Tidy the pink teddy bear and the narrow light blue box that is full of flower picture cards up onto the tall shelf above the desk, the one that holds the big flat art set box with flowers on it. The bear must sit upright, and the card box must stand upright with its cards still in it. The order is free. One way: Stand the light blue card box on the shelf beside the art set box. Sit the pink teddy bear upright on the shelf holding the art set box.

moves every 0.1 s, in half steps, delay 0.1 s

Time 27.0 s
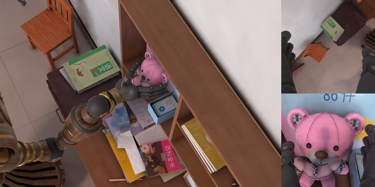C565 R514831423580513559560492421126t500425645i523574647m500574646r477574647e417890370 L395817516541590511469525408126t500576645i523426647m500426647r477426647e289785522

hold
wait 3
R496498497
R488496490
R477494482
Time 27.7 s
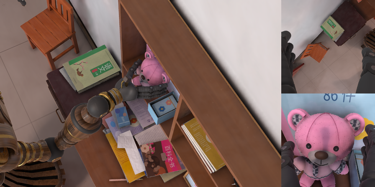C565 R514831423580513559560492421126t500425645i523574647m500574646r477574647e417891369 L395817516541590511469525408126t500576645i523426647m500426647r477426647e289785522

R470490477498500501500
R464490473
R457488468497500504500
R451484462497498508500
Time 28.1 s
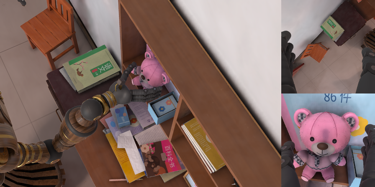C565 R507829418579514559560492421126t500425645i523574647m500574646r477574647e415892367 L395817516541590511469525408126t500576645i523426647m500426647r477426647e289785522

R445480458496496513500
R441476456492496520500
R445476458491496522500
R453480466493494522500
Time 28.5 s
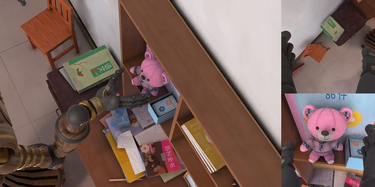C565 R494825408576525560563496422126t500425645i523574647m500574646r477574647e425890360 L395817516541590511469525408126t500576645i523426647m500426647r477426647e289785522

R466484477493494517500
R478488484495498512500
R487494493
R495498498499498503500
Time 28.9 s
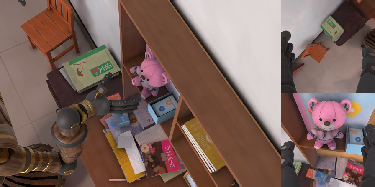C565 R488822404571535561565500424126t500425645i523574647m500574646r477574647e433885356 L395817515541590511469525408126t500576645i523426647m500426647r477426647e289785522

hold
hold
hold
hold
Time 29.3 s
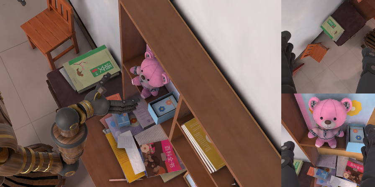C565 R487822403570536561565500424126t500425645i523574647m500574646r477574647e434885354 L395817515541590511469525408126t500576645i523426647m500426647r477426647e288785522

hold
hold
R500498500
hold
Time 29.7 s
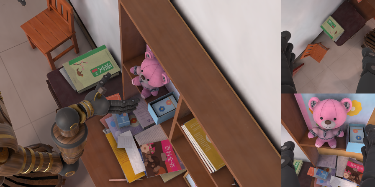C565 R487822404570536561566500424126t500425645i523574647m500574646r477574647e434885354 L395817516541590511469525408126t500576645i523426647m500426647r477426647e289785522

hold
hold
hold
hold
